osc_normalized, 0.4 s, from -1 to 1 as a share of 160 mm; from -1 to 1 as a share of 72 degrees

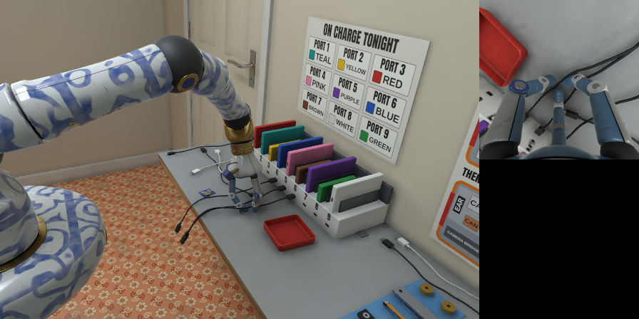R 608 123 797, 4 -33 -94, -8 94 -33, 16, tips 0 -17 147, 13 7 146, -15 7 146. Base. Camera 198 -558 1367, 42 77 -47, 89 -46 4

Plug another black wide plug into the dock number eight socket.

[-0.144, -0.038, -0.001, 0.000, 0.000, 0.000, 0.74, 0.000, 0.000, 0.000, 0.006, 0.005, 0.000, 0.000, 0.009, 0.005, 0.000, 0.000, 0.000]
